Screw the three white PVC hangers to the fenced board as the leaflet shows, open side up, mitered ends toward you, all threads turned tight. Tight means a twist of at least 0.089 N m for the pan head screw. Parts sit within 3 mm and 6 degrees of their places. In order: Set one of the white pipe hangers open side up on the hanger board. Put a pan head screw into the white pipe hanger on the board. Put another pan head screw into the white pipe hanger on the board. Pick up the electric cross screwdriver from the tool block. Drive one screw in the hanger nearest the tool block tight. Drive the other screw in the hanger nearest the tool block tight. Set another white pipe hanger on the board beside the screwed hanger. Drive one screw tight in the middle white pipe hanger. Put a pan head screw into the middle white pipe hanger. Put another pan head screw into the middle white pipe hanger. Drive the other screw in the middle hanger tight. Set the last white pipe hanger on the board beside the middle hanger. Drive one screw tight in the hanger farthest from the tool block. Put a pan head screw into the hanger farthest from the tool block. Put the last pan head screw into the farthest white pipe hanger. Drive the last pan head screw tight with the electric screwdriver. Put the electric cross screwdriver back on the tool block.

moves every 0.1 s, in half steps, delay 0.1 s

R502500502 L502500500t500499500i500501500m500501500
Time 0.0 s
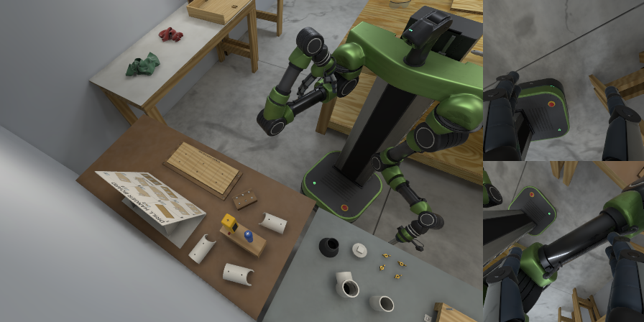C559 R561680434496600495400496492126t500425646i512574647m488574647e512700416 L663829310499600496410497457126t500575645i512426647m488426647e661784404

L512494500498498500500t500491500i500509500m500509500
L531484496496496498500t500488500i500512500m500512500
L558468491491492495500t500489500i500511500m500511500
L587452485487486492500t500489500i500511500m500511500
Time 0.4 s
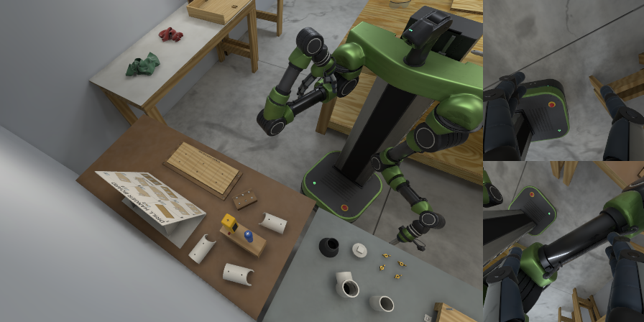C559 R561680434496600495400496492126t500425646i512574647m488574647e512700416 L665828309499600494410497456112t500565646i512436647m488436647e660784403

R502498500 L607440481483484490500t500489500i500511500m500511500
L620434479481482490500t500489500i500511500m500511500
L624432479481480490500t500490500i500510500m500510500
L626432480481480490500t500491500i500507500m500507500
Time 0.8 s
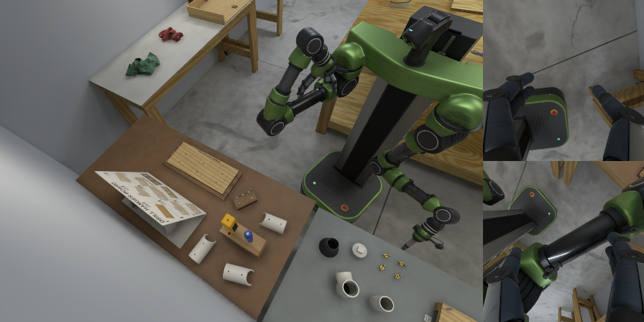C559 R561680434496600495400496492126t500425646i512574647m488574647e512700416 L680819306504599486414496450086t500552646i512449647m488449647e657784399

L628432480481480488500t500498500i500502500m500502500
L628432480481480488500t500493500i500506500m500506500
L626432480481480488500t500481498i500515499m500515499
L626432478481480488500t500494500i500504500m500504500
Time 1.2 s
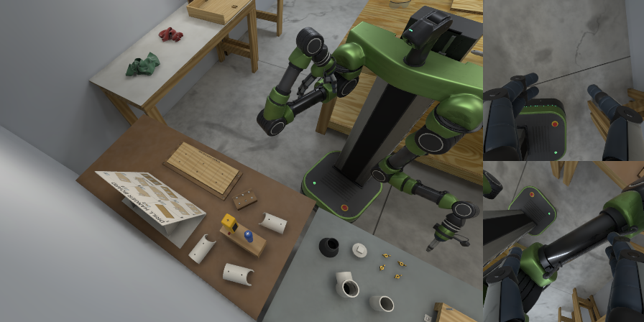C559 R561680434496600495400496492126t500425646i512574647m488574647e512700416 L697810303510597478419495442076t500547646i512454647m488454647e658786391

L613438480485482488500t500506500i500496500m500496500
L595448484487486490500
L566464490491490493500t500508500
L539478495
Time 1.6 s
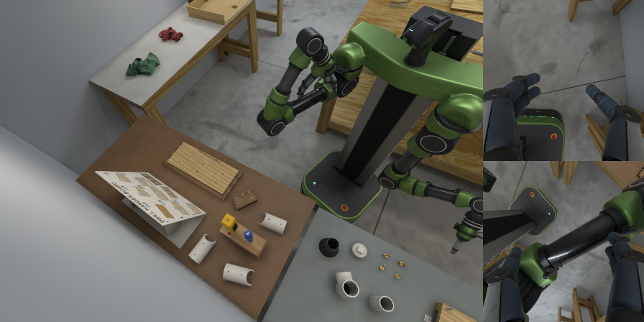C559 R561680434496600495400496492126t500425646i512574647m488574647e513700416 L716799299518594470425494435072t500545646i512456647m488456647e664787382

hold
Li500499500m500499500
hold
hold
hold
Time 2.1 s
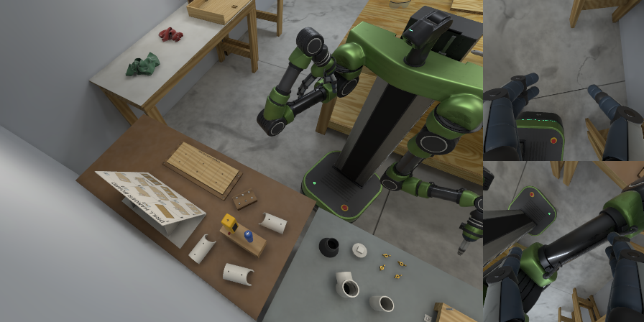C559 R561680434496600495400496492126t500425646i512574647m488574647e513700416 L720798298520593469426494433075t500547646i512454647m488454647e666787379

R502494502 L502494502
R502486502e500486500 L500486502e500486500
R502472502e500474500 L502472502e500472502
R502460502e500462500 L500460502e498456502
R502448502e500450500 L502448502e500448500
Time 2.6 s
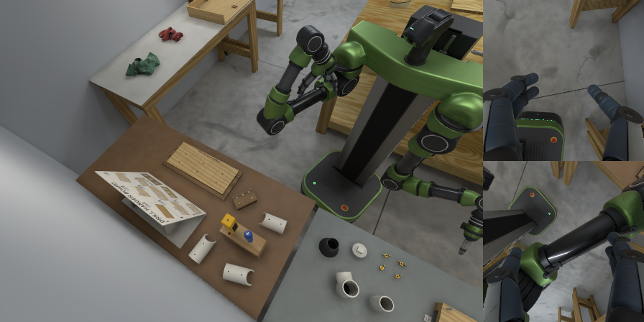C559 R561678434496600495400496492126t500425646i512574647m488574647e512698416 L720795298521593469426494433075t500547646i512454647m488454647e666786379

R502438502e500438500 L500438502e502444498
R502432502e500432500 L502432500e504442497
R502432502e500432500 L500432500e504440497
R502434502e500436500 L500436500e502440498
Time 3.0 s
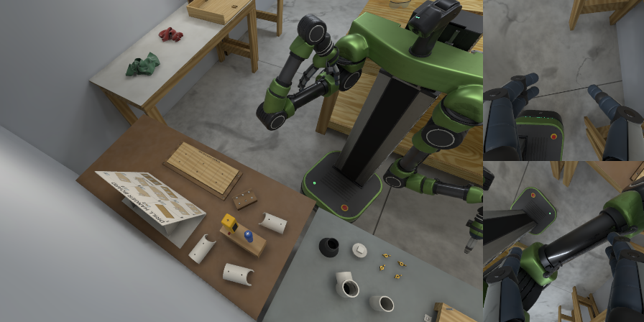C559 R561670434496600495400496492126t500425646i512574647m488574647e512689416 L720787298521593469426494433075t500547646i512454647m488454647e666778379

R502438502e500440500 L500438502e500440500
R502438502e500440500 L502438502e500440500
R502438502e500440500 L502438502e500440500
R502440502e500442500 L502440502e500440500
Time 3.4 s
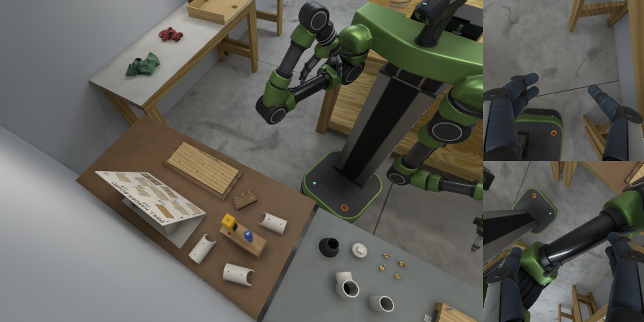C559 R562660434496600495400496492126t500425646i512574647m488574647e512680416 L720777298520593469426494433075t500547646i512454647m488454647e667768379

R502440502e500442500 L500440502e500440500
R500442502e500444500 L500442502e500440502
R500440502e500442500 L500440502e500440500
R500442502e500444500 L502442500e500440500
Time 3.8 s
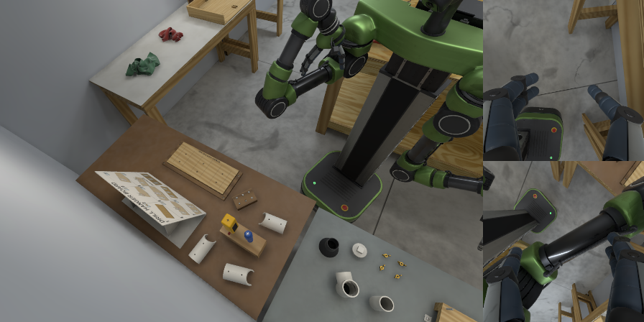C559 R561650434496600495400496492126t500425646i512574647m488574647e512670416 L720767298520593469426494433075t500547646i512454647m488454647e667759379

R502440502e500442500 L502440500e500440500
R502440502e500442500 L502440500e500440500
R502440502e500440500 L502438502e500440500
R502440502e500442500 L500440502e500440500
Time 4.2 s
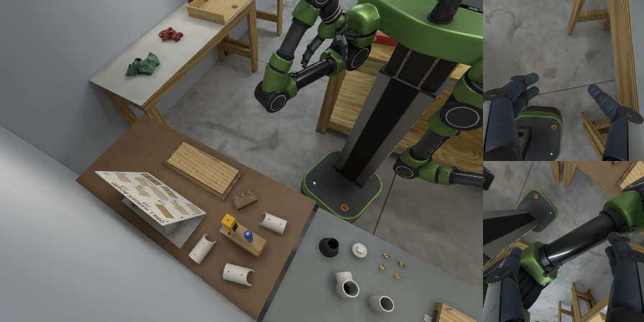C559 R561641434496600495400496492126t500425646i512574647m488574647e512661416 L720758298520593469426494433075t500547646i512454647m488454647e667750379

R502442502e500444500 L500440502e500440502
R502438502e500440500 L500438502e500440500
R502440502e500440500 L502438502e500440500
R502440502e500440500 L502440502e500440500
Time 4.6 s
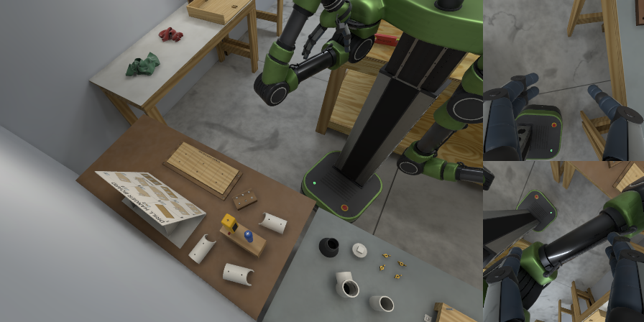C559 R561631434496600495400496492126t500425646i512574647m488574647e512652416 L720749298520593469426494433075t500547646i512454647m488454647e667741379

R502442502e500442500 L502442502e500440500
R501444504e500446500 L502444502e498440502
R501448504e500450500 L502450502e496440503
R501458504e500460500 L502458502e495446505
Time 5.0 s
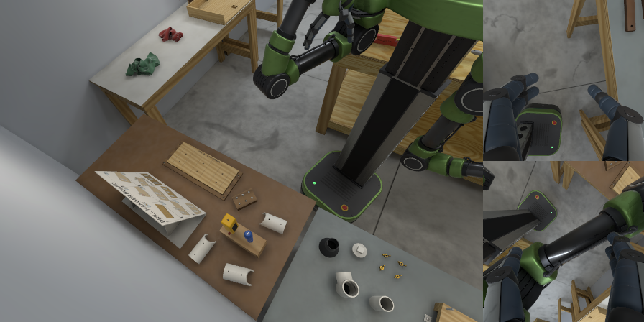C559 R561623434496600495400496492126t500425646i512574647m488574647e512643416 L720740298520593469426494433075t500547646i512454647m488454647e667732379

R502470502 L500470502e496462503
hold
hold
L502496500
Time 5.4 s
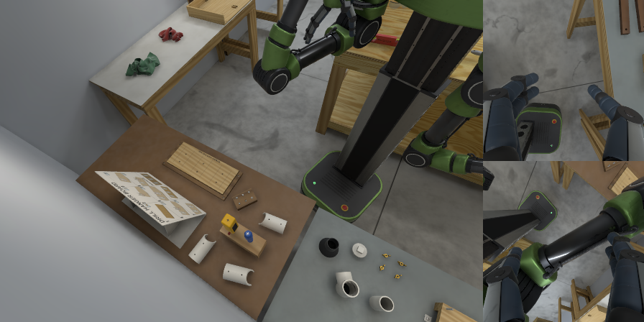C559 R561618434496600495400496492126t500425646i512574647m488574647e513638416 L720736298520593469426494433075t500547646i512454647m488454647e666725380

hold
hold
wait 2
B502497500
B506489499
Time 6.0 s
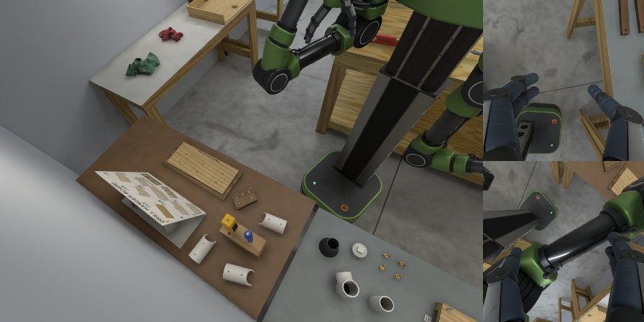C559 R561618434496600495400496492126t500425646i512574647m488574647e513638416 L720736298520593469426494433075t500547646i512454647m488454647e666725379

B511479498
B516469497
B522460496
L493494505 B526452496
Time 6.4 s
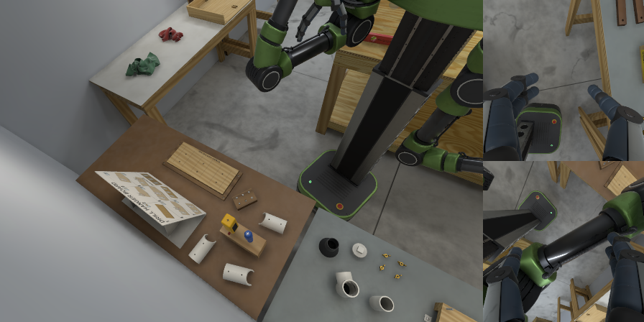C559 R555618436495600495400495492126t500425646i512574647m488574647e504638420 L712736300520593469425494434075t500547646i512454647m488454647e658725383

B529446495
B531441495
B533438494
B533438494
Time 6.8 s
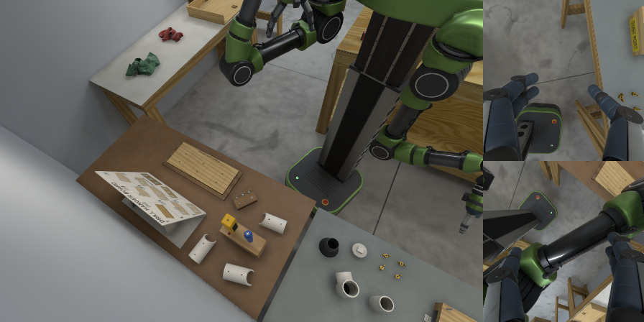C559 R528618448496600495400496494126t500425646i512574647m488574647e482638431 L683736309520593468424494435075t500547646i512454647m488454647e635725391

B532439494
B531441495
B529445495
B526451496
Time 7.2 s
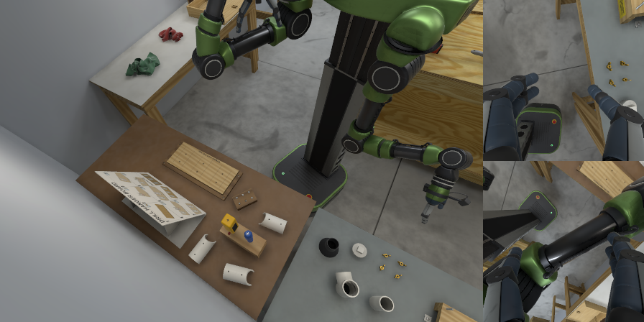C559 R501618461496600495400496496126t500425646i512574647m488574647e455638443 L655735319519593468423494436075t500547646i512454647m488454647e607725402

B522459496
B518468497
B513478498
B507487499
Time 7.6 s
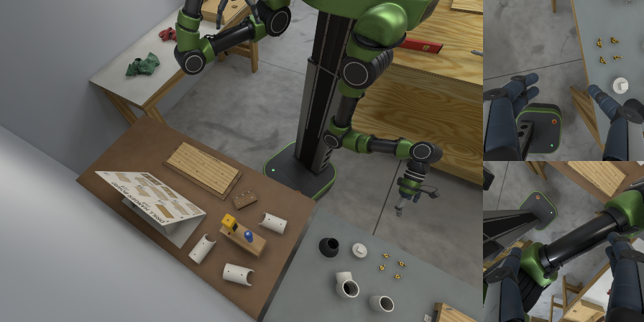C559 R485618469496600495400496497126t500425646i512574647m488574647e437638453 L638735326519593468423494437075t500547646i512454647m488454647e588725409

hold
hold
hold
hold
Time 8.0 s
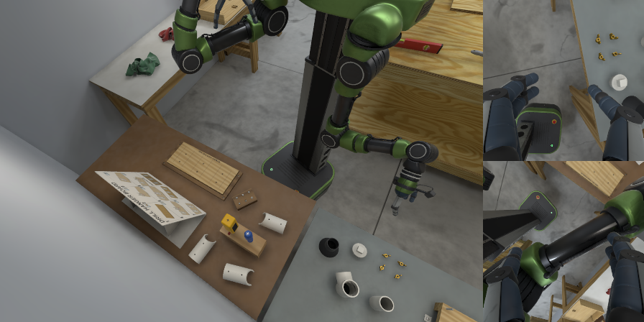C559 R483618470496600495400496497126t500425646i512574647m488574647e433637454 L635736327519593468423494437075t500547646i512454647m488454647e585725410

hold
hold
hold
hold
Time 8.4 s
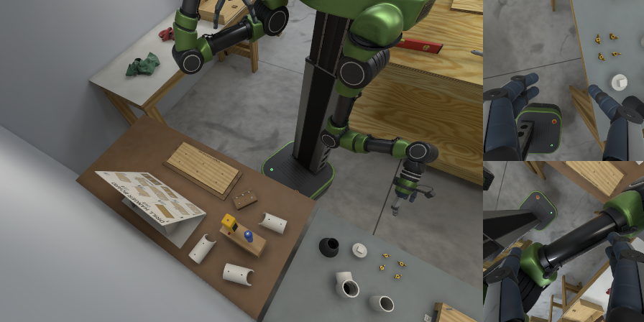C559 R483618470496600495400496497126t500425646i512574647m488574647e433638454 L634736326519593468423494437075t500547646i512454647m488454647e585725411

hold
hold
hold
hold
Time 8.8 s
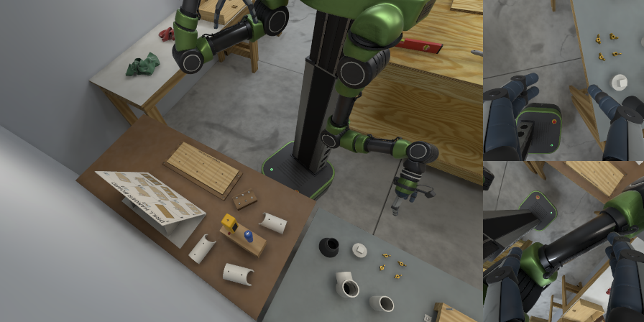C559 R483618470496600495400496497126t500425646i512574647m488574647e433638454 L635736327519593468423494437075t500547646i512454647m488454647e585725411

R505496493501496490500t500504500i500496500m500496500
R510492481501490476500t500512500i500488500m500488500
R519488462503484458500
R523484446505478442500t500511499i500490499m500490499
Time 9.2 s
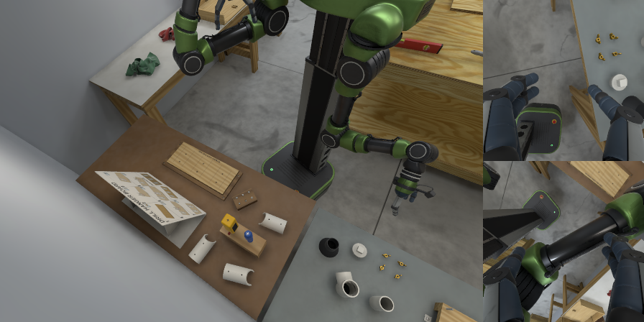C559 R484617468502600496400502494115t500433646i512565647m488565647e434639454 L635736327519593468423494437075t500547646i512454647m488454647e585725411

R524480435507476432500t500511499i500490499m500490499
R523476426505476426500t500511500i500489500m500489500
R522476418506478422500t500512500i500488500m500488500
R521476414506482422500t500510501i500492501m500492501
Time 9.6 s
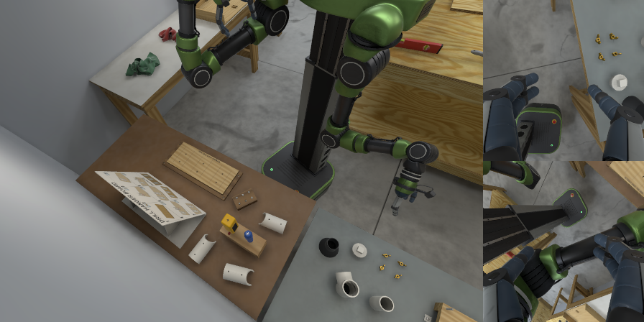C559 R488614458536593501408536483089t500446645i512553646m488553646e439651448 L635736326519593468423494437075t500547646i512454647m488454647e585725411

R518478406506484420500t500502500i500498500m500498500
R515478401508486420500t500508500i500494500m500494500
R512482393508488420500t500519498i500485499m500485499
R510486386508492420500t500504500i500497500m500497500
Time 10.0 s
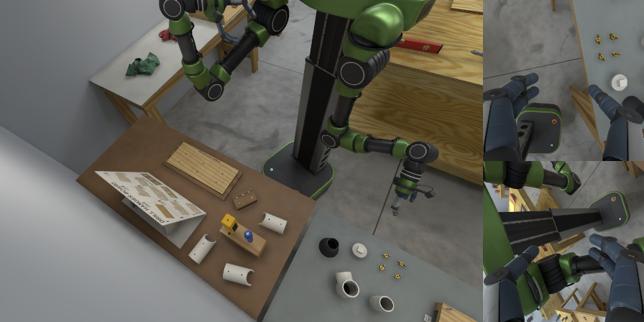C559 R491610444571570509433571477072t500456646i512545647m488545647e448667443 L635736326519593468423494437075t500547646i512454647m488454647e585725411

R511492380510496421500t500493500i500504500m500504500
R512498374510500419500
R514504371512502419500
R517510367512506419500t500498500
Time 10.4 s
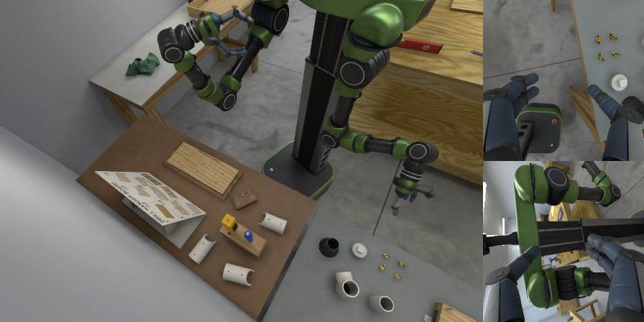C559 R493608425593534514469593479074t500454646i512545647m488545647e460681441 L635736326519593468423494437075t500547646i512454647m488454647e585725411

R519514363514508421500
R522518362516512421500
R525524364518516424500
R527528366522520424500
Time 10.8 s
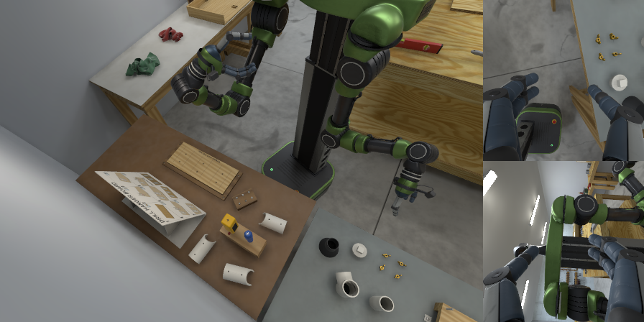C559 R496609404599491511510599486076t500453646i512546647m488546647e474694441 L635736326519593468423494437075t500547646i512454647m488454647e585725411

R529532369527526427500
R528536371531528429500
R528544371537530434500
R528554373544532441500
